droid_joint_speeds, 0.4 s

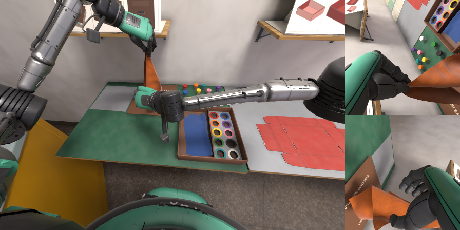R joints 95 17 -103 114 21 -50 17, 453 152 223, 80 4 -60, -5 100 1, 51, tips 15 14 124, 21 80 125, 4 80 126, -13 81 122, -28 83 109. L joints 71 45 -38 94 85 -79 -59, 582 177 359, 50 3 -87, -6 100 -1, 0, tips 14 -45 125, 23 -51 126, 4 -49 126, -13 -47 122, -28 -49 109. Torso joints 272. Base. Head 8 46. Camera 120 11 559, 62 10 -78, 14 -99 -1

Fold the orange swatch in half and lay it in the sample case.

[0.14, 0.05, 0.14, 0.25, 0.38, -0.16, -0.02, 0.41, 0.000, -0.006, 0.000, 0.000, 0.009, 0.000, 0.000, 0.005, 0.000, 0.000, 0.005, 0.000, 0.001, 0.008, -0.001, 0.00, 0.00, 0.00, 0.00, 0.00, 0.00, 0.00, 1.00, 0.000, 0.000, 0.000, 0.000, 0.000, 0.000, 0.000, 0.000, 0.000, 0.000, 0.000, 0.000, 0.000, 0.000, 0.000, 0.000, 0.000, 0.000, 0.000, 0.00, 0.00]
